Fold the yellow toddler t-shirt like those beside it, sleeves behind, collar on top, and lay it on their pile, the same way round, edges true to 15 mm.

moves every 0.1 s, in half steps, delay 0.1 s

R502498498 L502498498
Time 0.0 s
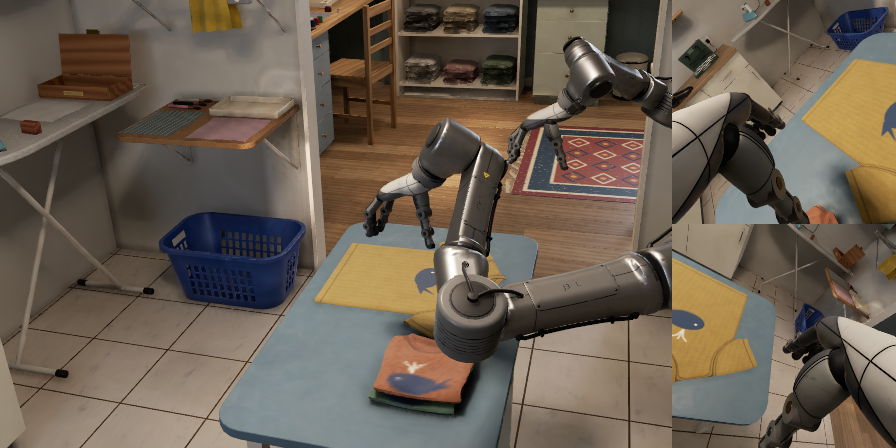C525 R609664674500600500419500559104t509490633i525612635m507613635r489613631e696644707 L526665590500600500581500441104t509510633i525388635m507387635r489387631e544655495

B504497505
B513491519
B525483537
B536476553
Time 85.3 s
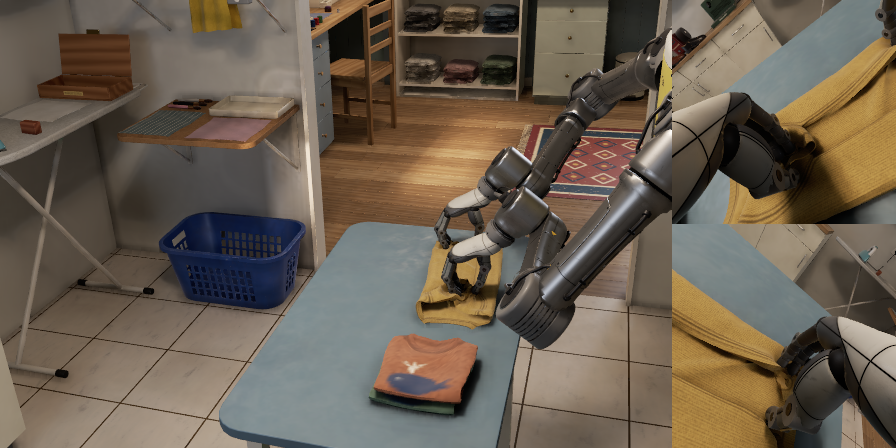C525 R567719681498600501403498523048t513518634i525583636m506582635r489583631e658643729 L563718626498600501597502477018t516467634i525433635m506432636r489433632e577676532

R507498495t500508499i500495499m500498500r500496500 L509498497t502479493i498511496m500506497r500505500
R509498497t502521496i499488498m500494499r500494500 L509496497t503471488i498516494m500509496r500505500
R507492497t500502500i500498500m500499500r500499500 L505492497t502480492i499511496m500507498
R503484496500498500500t499494501i500504501m500502501r500502500 L503486496500500498500t500488495i499508497m500503499
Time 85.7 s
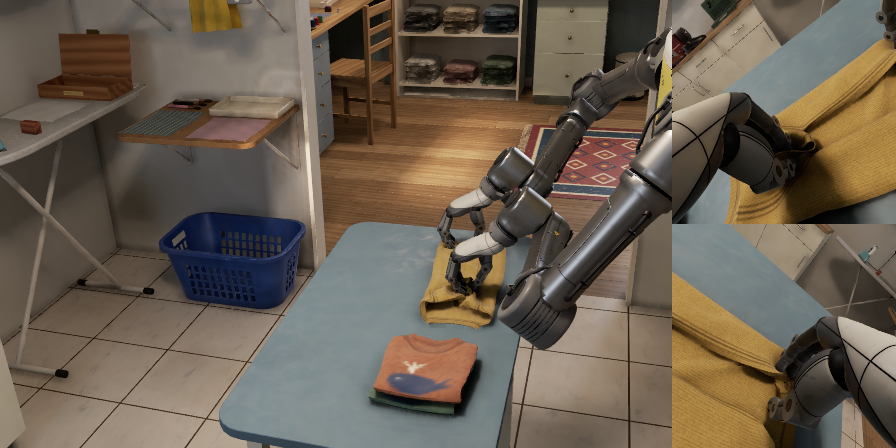C525 R568719681498600501403498523028t516532632i524574634m506577634r489577631e659643729 L564717626498600501597502477000t518454631i524439634m506439633r489438632e578676532

R501470496498496498500 L501474496498502498500t500492497i499507498m500501500r500501500
R501460496498494498500r500502500 L501466494498504498500t499496499i499505499r500502500
R501458496500492498500e489464514 L501462494498506498500t499499500i499504499m500500501
R499458494500490498500e487464514 L502464490500508498500t499501501i500502500
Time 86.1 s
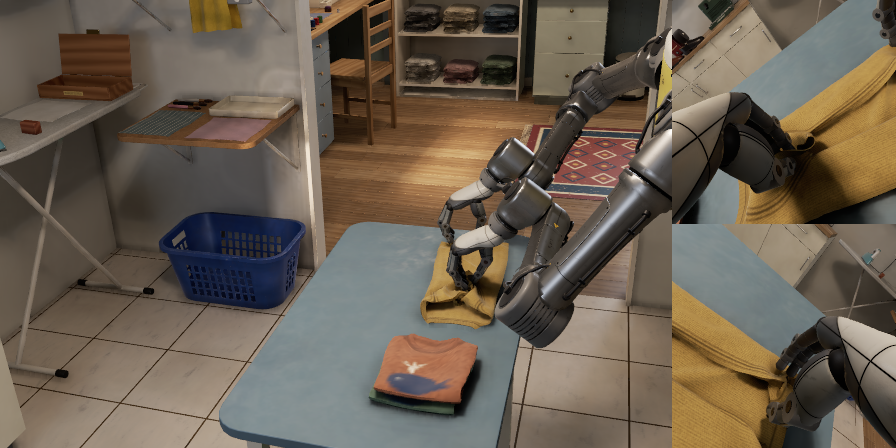C525 R568713680499600500402499520042t514522634i525580636m506581636r489581632e659639731 L565712625500600500597500475000t518454631i525438634m506439633r489440632e577675532

R495460491500490498500e488468512 L502466486500510500500t499502501m500499501r500501500e480482486
R492464486500488500500e486472508 L502470480500512500500t499503501i500501500
R489466484500484500500 L499470473500516500500t499503501r500502500
R485468481500484500500 L500474465500520500500
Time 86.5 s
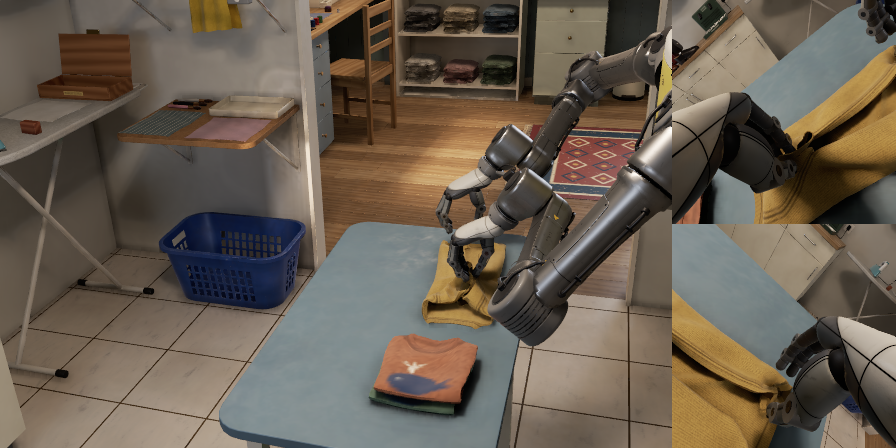C525 R567705678500600500401500512043t514522634i525580636m506581636r489581632e656633733 L565706623500600500595500467003t517458633i525439635m507438634r489441632e573672529

R480468476500482500500 L497474459500522500500t499502501i500499501
R477472471500480500500 L496478453500526500500t499505501i500496501m500497501r500492500
R473474469500478500500 L495480446500528498500
R469476468500478500500 L496484442500530498500e480454415
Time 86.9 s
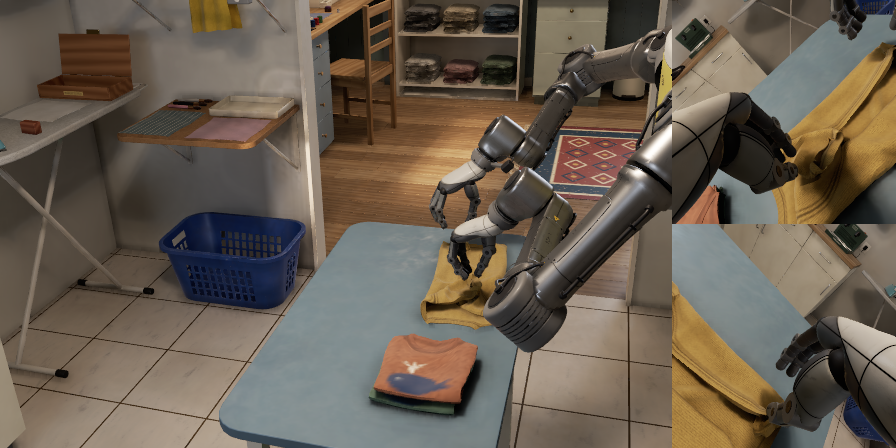C525 R562699674500600500400500498043t514522634i525580636m506581636r489581632e652628734 L564701614499600500587500451009t517462634i524437635m507437635r489439632e569667518

R469480468500478500500 L496486442500530500500m500499500e483450414
R471486470500480500500 L495490446500530500500
R480492476500484500500 L497494459500522498500
R488494486500490500500 L499496473500514498500
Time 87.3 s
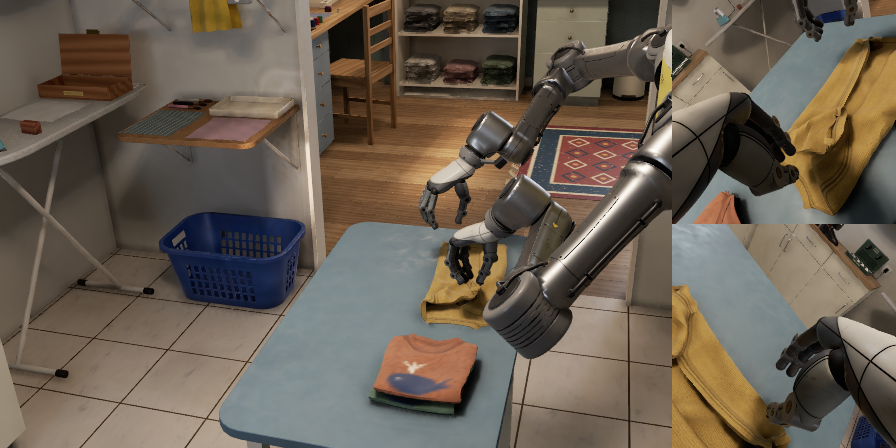C525 R556696668500600500401500483043t514522634i525580636m506581636r489581632e644625733 L562698603500600500575500434012t516464634i524435636m507435635r489435632e566658501

R497496493 L502498488
L503498496
hold
hold
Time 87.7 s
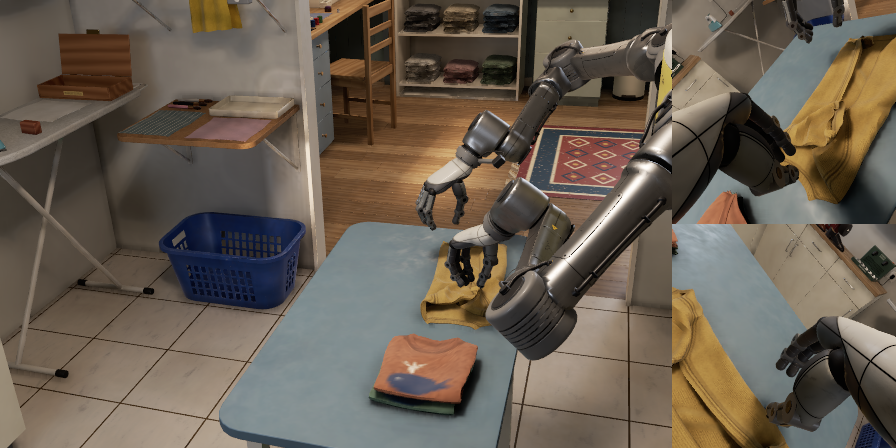C525 R555696667500600500402501480043t514522634i525580636m506581636r489581632e642624732 L562698601500600500573500431012t516464634i524435636m507435635r489435632e566655496

R499498496t500503500i500497500m500497500r500498500 Lt500502500i500498500m500498500r500498500
R496498489500502500500t501505500i500494500m500494500r500495500 L502498498502498500500t499505500i500494500m500495500r500494500
R494498479500504500500t500502500i500498500m500498500r500494500 L506500499t499509500i500491500m500491500r500491500
R491498470500506500500t501510498i500495499m500497499 L509500497504496503500
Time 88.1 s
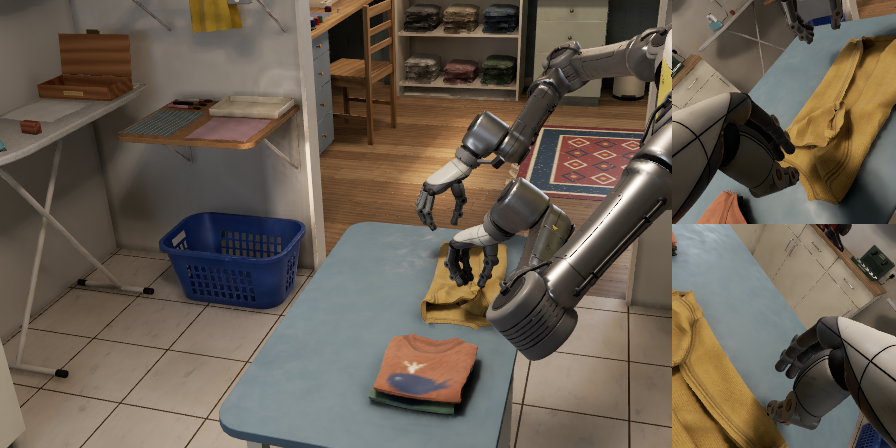C525 R554696665500600500402501481035t514525634i525576636m506577636r489578632e641625732 L563698601500600501573500432019t516467634i524432636m507432635r489431632e567655496

R487498461502510498500t500501500i500498500r500499500 L511500498506494503500
R484500452502512498500t500503500i500497500 L514502498506492501500
R483500446502514498500t500509498i500494499m500496499e447526464 L514506498506492501500
R483502444504514499500t500501500i500499500m500500501e444524462 L512506500508492501500
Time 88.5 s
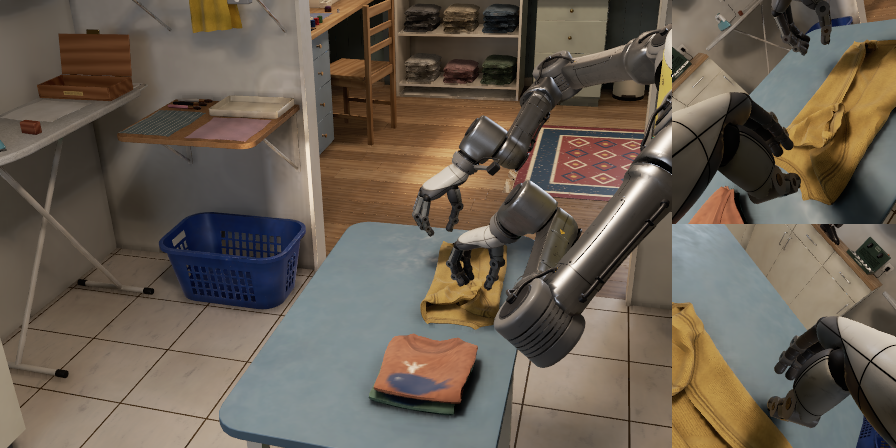C525 R551696657502600501401502488029t515529634i525573635m506575635r489575632e634630727 L565699601499600504576503435031t515473634i524426636m507426635r489425632e569658495

R483502446507514497500t499497501i500502500m500500501 L513508498508492501500
R485502447505514497500 L514508498508492501500
R485502449504514499500 L514508500508490501500
R485502449506514499500 L512508500508490501500
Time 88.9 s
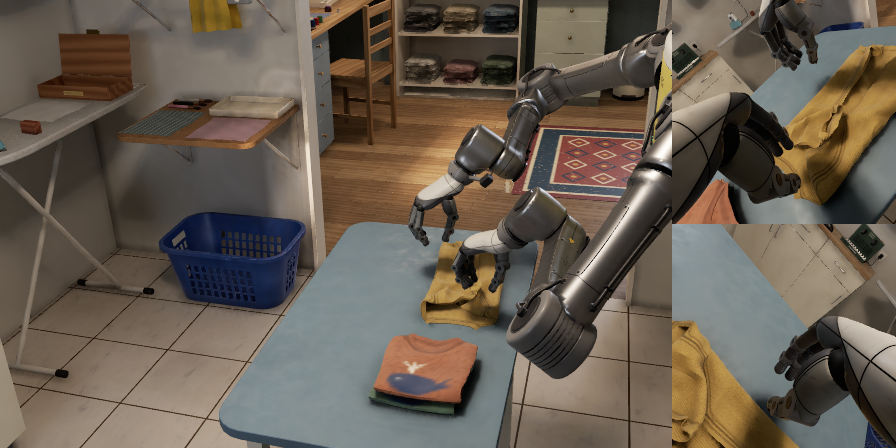C525 R547697646504600504400504499030t515528634i525574635m506574636r489575632e623635719 L567701601498600510580507440031t515473634i524426636m507426635r489425632e574663494

R485504449507514497500t500499500 L512510500506492501500
R486504451507512497500 L510510500506492501500
R486506451506512499500e453512445 L510510500508490501500
R486506451508514499500 L510510500508490499500
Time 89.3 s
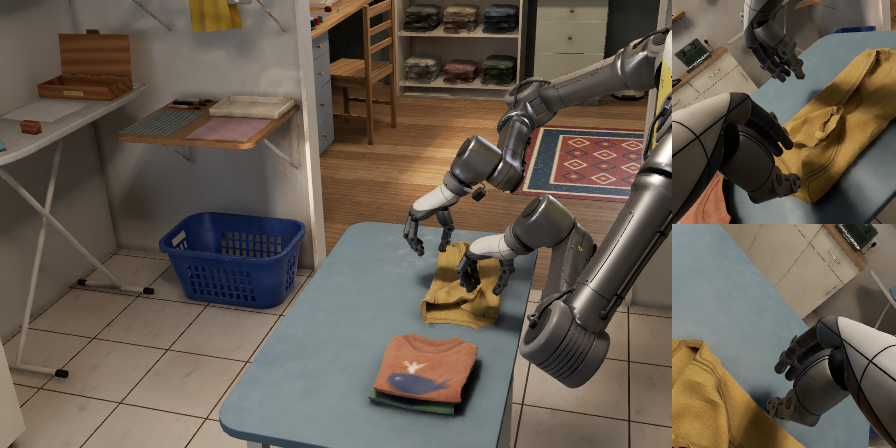C525 R544698636506600507401506509031t515527634i525574635m506574636r489575632e613640708 L569703601497599514584511446031t515473634i524426636m507426635r489425632e579667494

R488510451508514499500 L510512500508492499500
R490516452509514497500 L508514499508492499500e519510493
R492522454509514497500 L508516499508490499500e521512494
R492526454510514500500 L508518499508490499500e523514496
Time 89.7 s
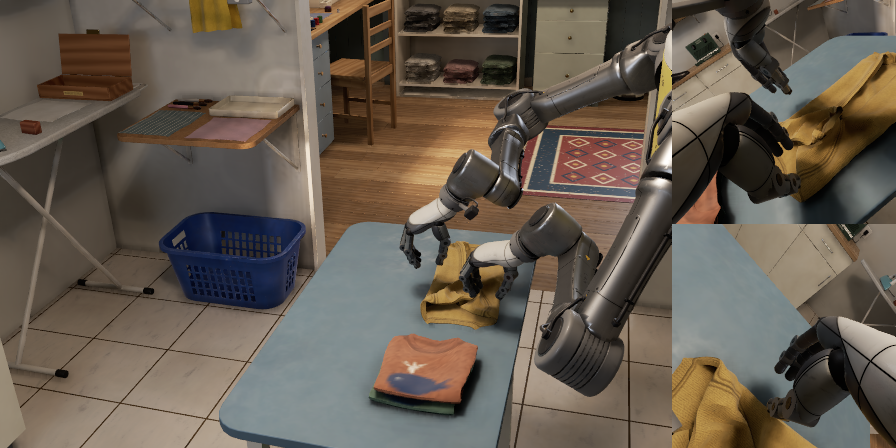C525 R541701626509599512402507519031t515527634i525574635m506574636r489575632e605643696 L570705602496598520587513452031t515473634i524426636m507426635r489425632e584670492

R494530454510512500500 L508520499508490499500e525516496
R495530457510512500500 L508518501508490499500e523514496
R496528465508510499500 L506516501506492499500
R499522473508508499500 L506512501506494501500
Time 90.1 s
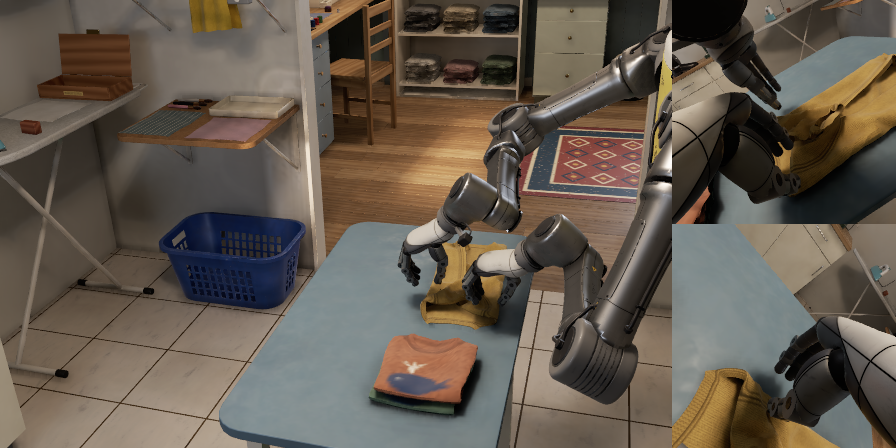C525 R539707617511598518404506529031t515527634i525574635m506574636r489575632e599648682 L571710602495597525590515460031t515473634i524426636m507426635r489425632e589673491

R499514482504506499500 L504508501504496501500
R502508490502504500500
R503504496 L502500502
hold
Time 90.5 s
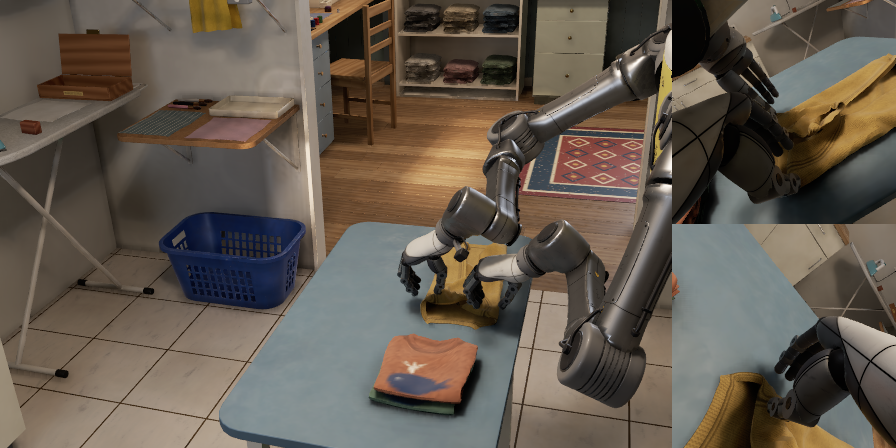C525 R539711614513597521406505533031t515527634i525574635m506574636r489575632e597650674 L572711602495596527591516462031t515473634i524426636m507426635r489425632e592674491

R502498500
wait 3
R504498503
R503498505 L504498503
hold
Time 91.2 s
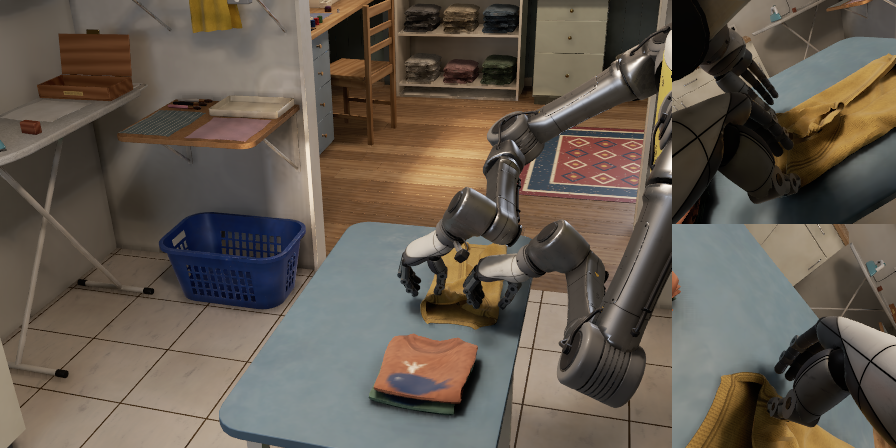C525 R539711614513597521406505533031t515527634i525574635m506574636r489575632e597650674 L572711602495596527591516462031t515473634i524426636m507426635r489425632e592675491

hold
L502498502
hold
R502502502 L502500502
R502506502 L504504503
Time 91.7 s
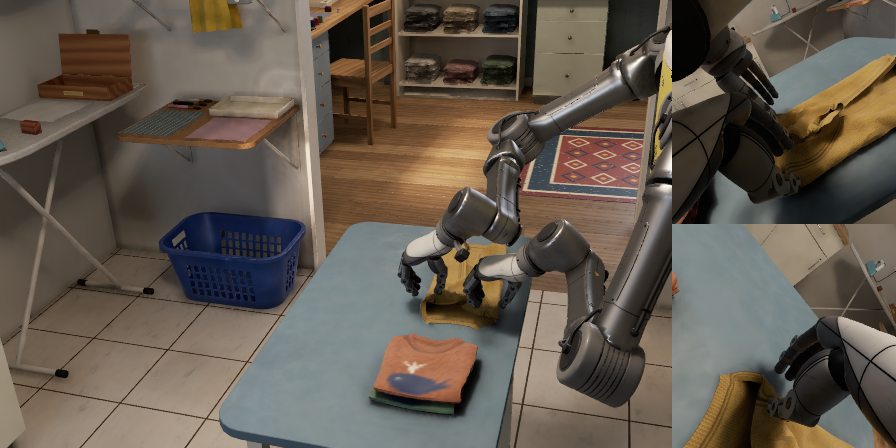C525 R539711614513597521406505533031t515527634i525574635m506574636r489575632e598650675 L572711602495596527591516462031t515473634i524426636m507426635r489425632e592675491

R504510503 L504510503
R504514501 L504514503
R504518503 L504518503
R502518502 L503520505
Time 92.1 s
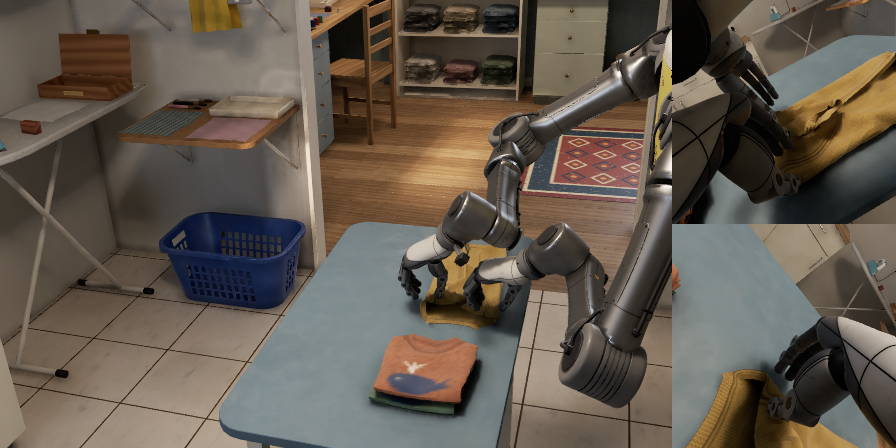C525 R539713614513597521406505533031t515527634i525574635m506574636r489575632e598651674 L572714603494596527591516462031t515473634i524426636m507426635r489425632e593675491

R502518502 L503518505
R504520503e501502496 L503518505
R504518503 L504516503
R502512502 L504512503
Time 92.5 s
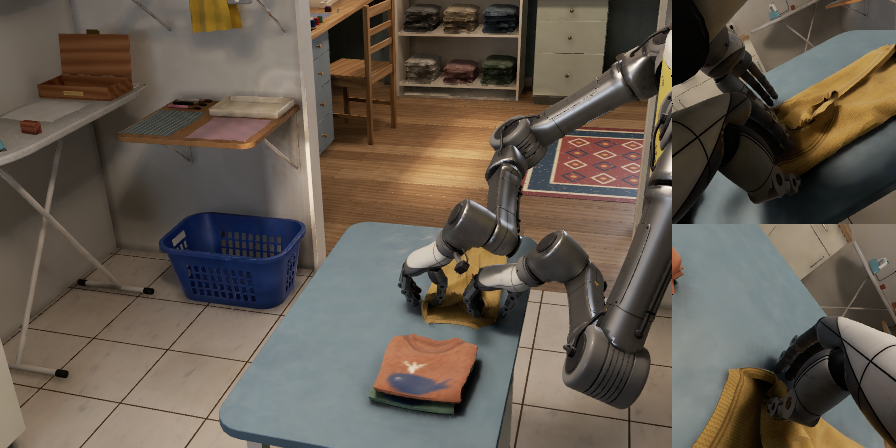C525 R539718615513597521406505533031t515527634i525574635m506574636r489575632e599653674 L572718603495596527591516462031t515473634i524426636m507426635r489425632e594676492

R504508501500500500500 L504508503
hold
hold
hold
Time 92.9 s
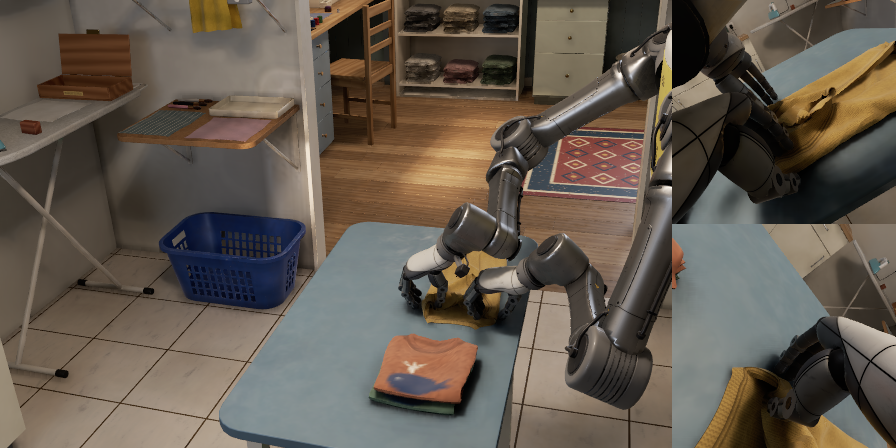C525 R539719615513597521406505533031t515527634i525574635m506574636r489575632e599653673 L572719604495596527591516462030t515472634i524426636m507426635r489425632e595677492

Rt500503500i500499500m500498500r500498500 Lt500499500i500502500m500502500r500503500
Rt501506500i500496500m500494500r500495500 Lt501496500i500506500m500505500r500506500
Rr500495500 Lr500506500
Rt501505500i500496500m500494500r500494500 Li500506500m500505500r500506500
Rt501505500i500496500m500494500r500494500 Lt500497501i500506500m500505500r500506500
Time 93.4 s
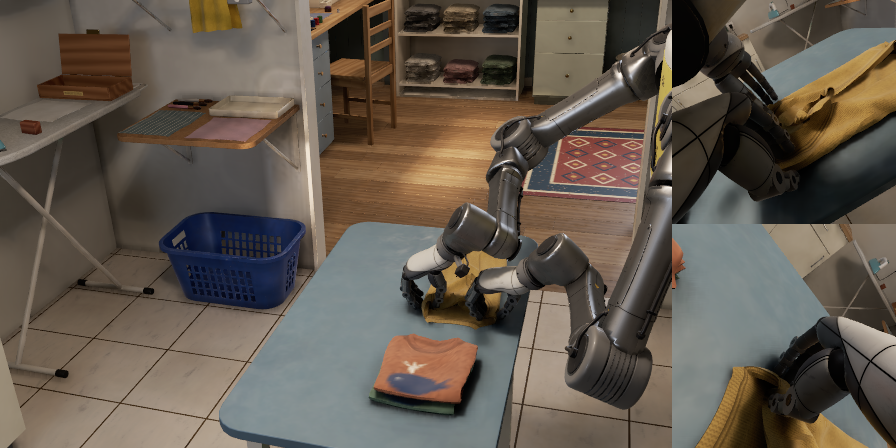C525 R539719615513597521406505533022t515532634i525571635m506569636r489571632e599653673 L572719604495596527591516462022t515469634i524432636m507430635r489431632e595677492

Rt501505500i500496500m500494500r500494500 Li500506500m500505500r500506500
Rt501505500i500495500m500494500r500494500 Lt501496500i500506500m500505500r500506499
Rt501505500i500495500m500494500r500494500 Lt501494500i500506500m500505500r500506499
Rt501505500i500495500m500494499r500494500 Lt501494500i500506500m500506500r500506500
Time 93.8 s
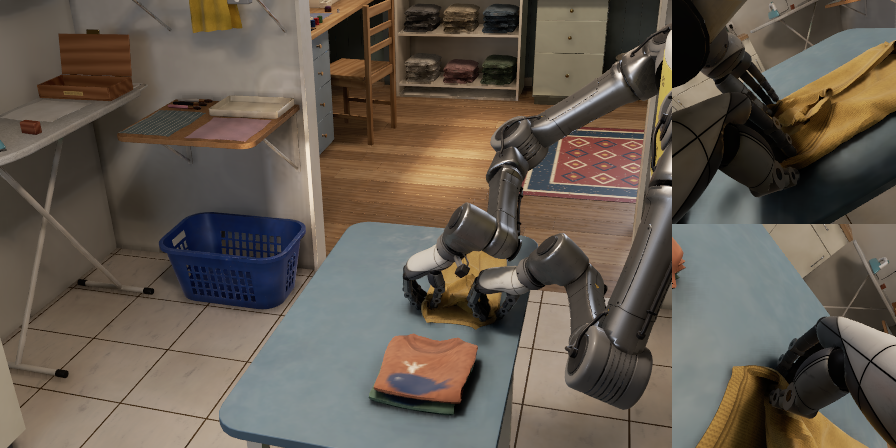C525 R539719615513597521406505533011t516537635i525566635m506562636r489563632e599653673 L572719604495596527591516462012t516465634i525439636m507436636r489439631e595677492

Rt501506500i500495500m500494499r500494500 Lt501495500i500507500m500506500
Rt501506500i500495500m500494500r500494500 Lt501494500i500507499m500506499r500505500
Rt501507499i500495500m500495500r500494500 Lt501494500i500506499m500507499r500506500
Rt501504499i500494500m500494499r500495499 Lt501493499m500507499
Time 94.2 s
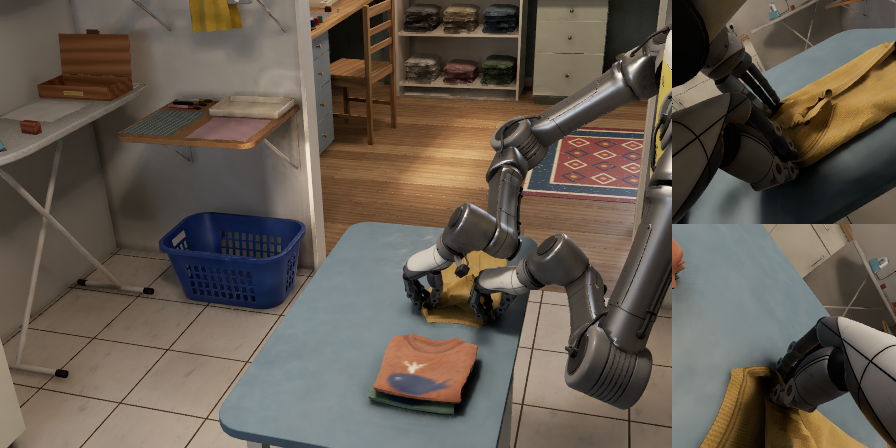C525 R539719615513597521406505533003t517539636i525561636m506556637r489556632e599653673 L572719604494596527591516462002t517461635i525444636m507440636r489445632e595677492

Ri500493499 Lt501496499m500504499
Ri500492499 Lt502482494i497510496m499506497
Rt501508498i500495499m500497498 Lt504468486i495518492m499509494
Rt503523493i498491496m500493496 Lt506458478i493523488m499512493
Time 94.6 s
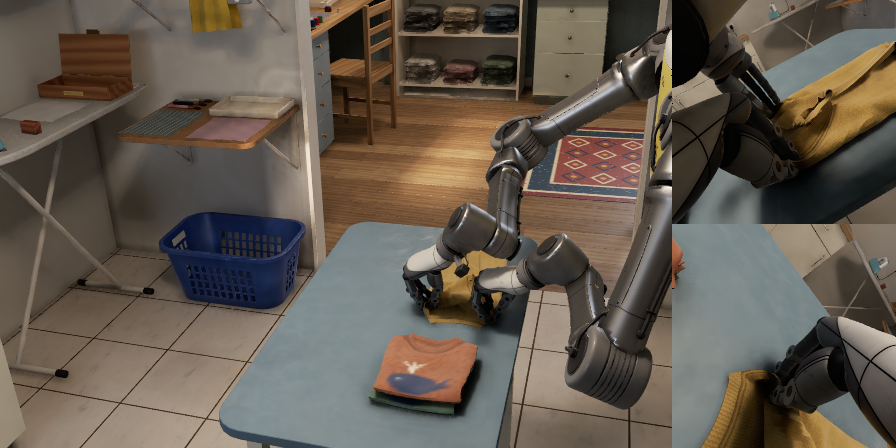C525 R539719615513597521406505533003t516537636i526556636m507555637r489552631e599653673 L572719604494596527591516462000t517459635i525445636m507443636r489449632e595677492

Rt505537485i496484492m499489494 Lt506459479i494524488
Rt506545478i494479489m498486492 Lt505460479
Rt506544478 Lt505460479
Rt506544478i493482491 Lt505461479
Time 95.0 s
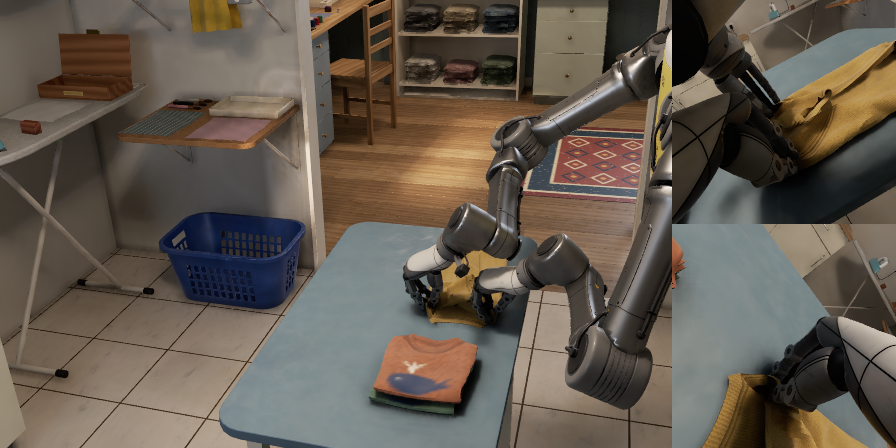C525 R539719615513597521406505533000t516539636i527554635m510557637r489552631e599653673 L572719604494596527591516462000t517458635i526445636m508444635r489449632e595677492

Rt506544478i494481491 Lt505461479
Rt506544478i494480490 Lt505461479
Rt506544478m495484492 Lt505461479
Rt506544478 Lt505461479
Rt506544478 Lt505461479
Rt506544478 Lt505461479
Rt506544478 Lt505461479
Rt506544478 Lt505461479
Rt506544478 Lt505461479
R500498500498500502500t506544478 L502498500498498500500t505461479
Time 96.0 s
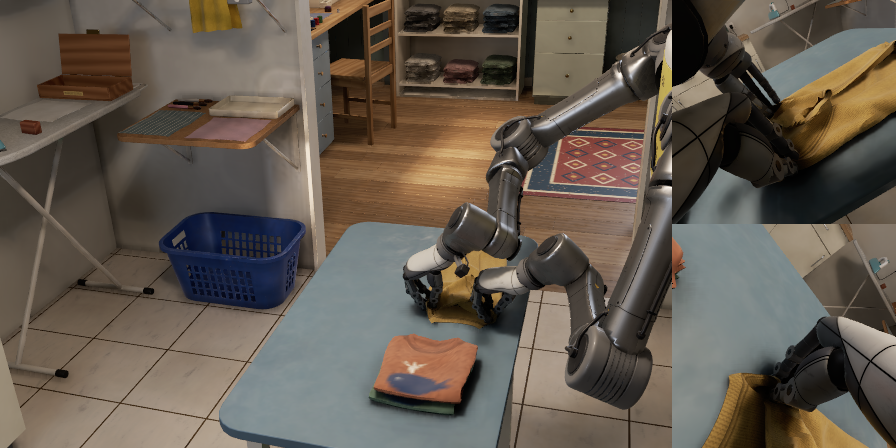C525 R539719615513597521406505533000t517539636i526554635m510557637r489552631e599653673 L572719604494596527591516462000t517457635i526445636m508444635r489449632e595677492

R500494500494500501500t506544478 L500494498496498501500t505461479
R498488498487500502500t506544478m495483491 L500488498489500504500t505461479
R499484496483500503500t506544478 L501482496484500507500t505461479e476498520
R497480495481502503500t506544478 L499480496482500509500t505461479
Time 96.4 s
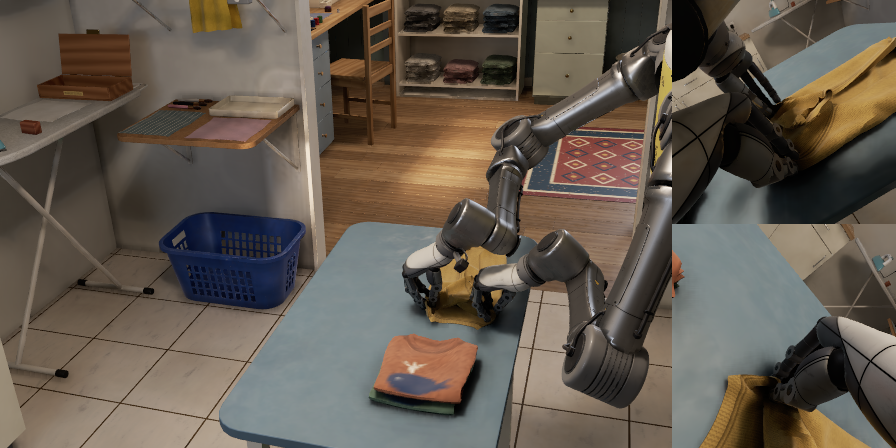C525 R539718614512598515406506532000t517539636i526554635m510557637r489552631e600653675 L572718603493597522591516462000t517457635i526445636m508444635r489449632e594677493

R497478495479502502500t506544478 L497480493480500509500t505461479
R495480491477500502500t506544478 L499480494480500509500t505461479
R495482491477500502500t506544478 L497480491480500509500t505461479
R496482489479500502500t506544478 L496482489480500509500t505461479
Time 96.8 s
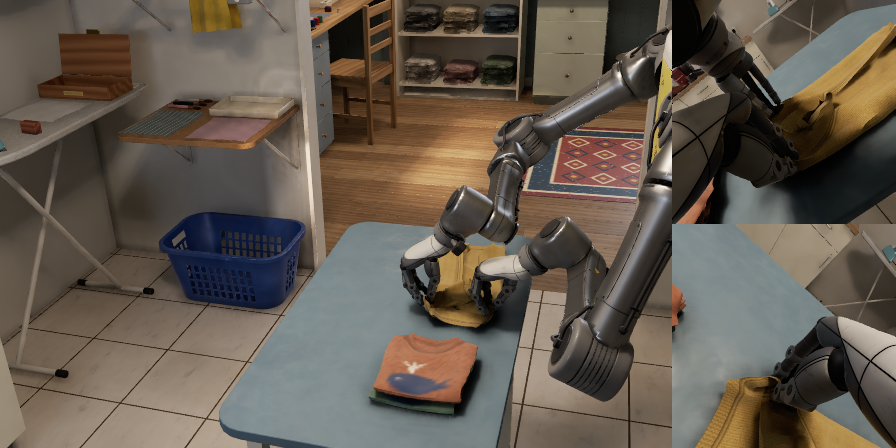C525 R538714612511599501406510532000t516539636i526554635m510557637r489552631e602654680 L571714601486599509590516460000t517457635i526445636m508444635r489449632e591677498

R494482487479500504500t506544478 L496484487478500508500t505461479
R494484487477500504500t506544478e509500518 L496484487478500508500t505461479
R494486487477500502500t506544478 L496484487480500509500t505461479
R494484487479498502500t506544478 L496486487482500509500t505461479
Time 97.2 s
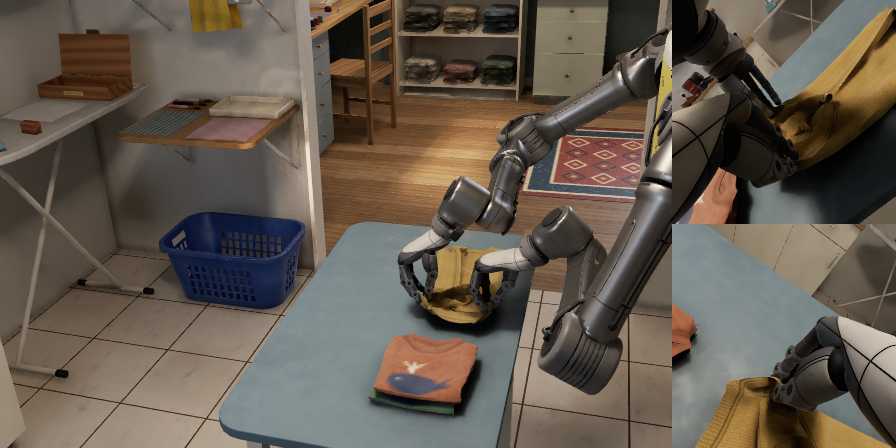C525 R536711609508599485406513530000t516539636i526554635m510557637r489552631e605654683 L569711597480598495589516457000t517457635i526445636m508444635r489449632e588677503

R494486487481498503500t506544478 L496486487482500509500t505461479e481492517
R495490491486500502500t506544478 L495488491487500506500t505461479e481492515
R497492493490500500500t506544478 L499494494491500505500t505461479
Rt506544478 L500498498t505461479
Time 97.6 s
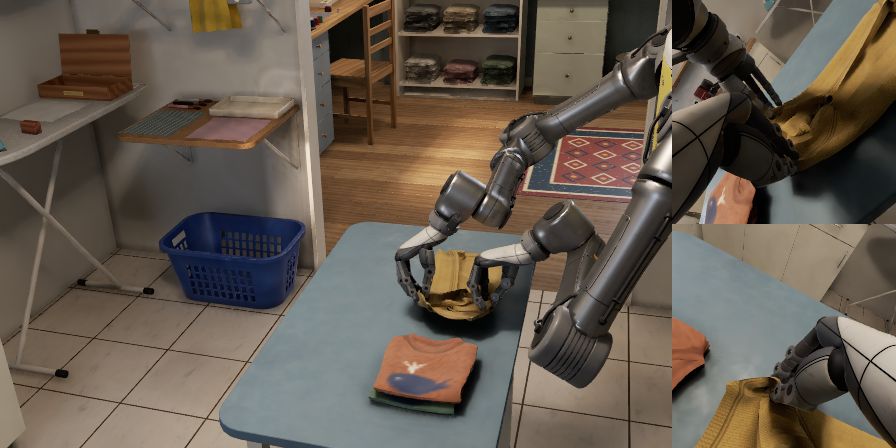C525 R534709606508596474405515528000t516539636i526554635m510557637r489552631e606655685 L568708595475596485588516456000t517457635i526445636m508444635r489449632e585676506

Rt506544478 Lt505461479
Rt506544478 L502498500498500500500t505461479
Rt506544478 Lt505461479
Rt506544478 Lt505461479
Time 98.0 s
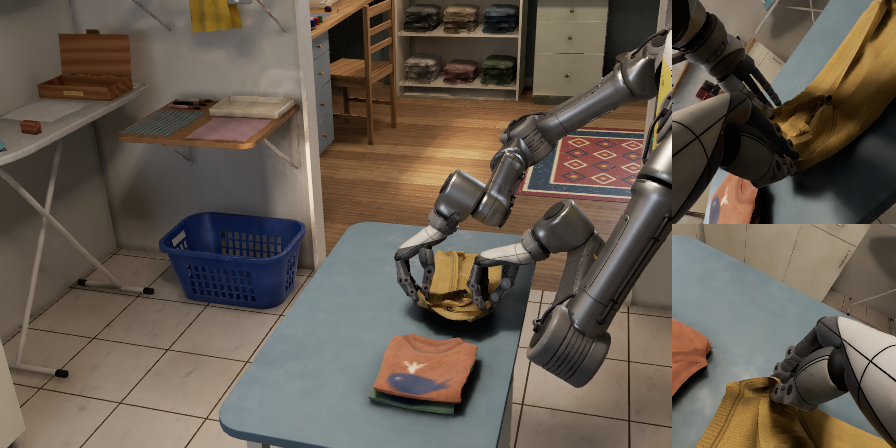C525 R534708605508596473405515528000t516539636i526554635m510557637r489552631e607655685 L568708594474595483588516455000t517457635i526445636m508444635r489449632e584676506

Rt506544478 Lt505461479
Rt506544478 Lt505461479
R502490500t506544478e500492500 L502488500t505461479e498488498
R502474500t506544478e500476500 L502474500t505461479e498474498
R502458500t506544478e500460500 L502458500t505461479e498460498
R502446500t506544478e498454502 L502448498t505461479e498454500
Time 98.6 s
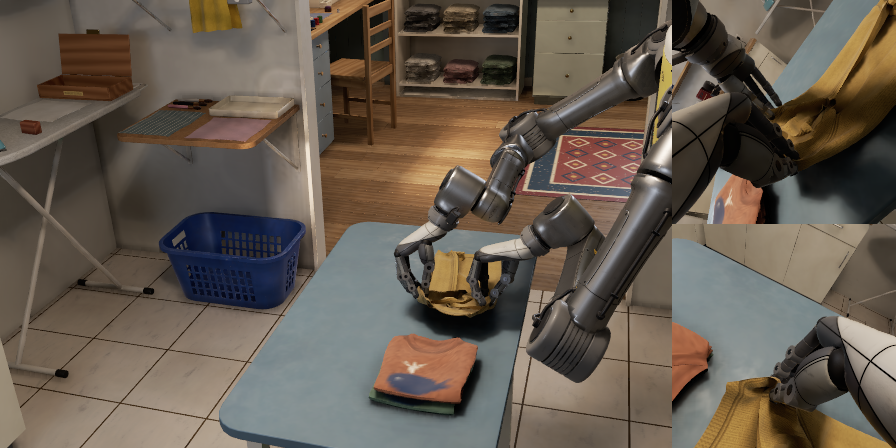C525 R534705605508596472405515528000t516539636i526554635m510557637r489552631e607653685 L568705594474595483588516455000t517457635i526445636m508444635r489449632e584674507

R502444500t506544478e498452502 L502444500t505461479e498454502
R502448500t506544478e498454502 L502448500t505461479e498454502
R502452500t506544478e498454500 L502452500t505461479e498454500
R502454500t506544478e500454500 L502454500t505461479e498454500
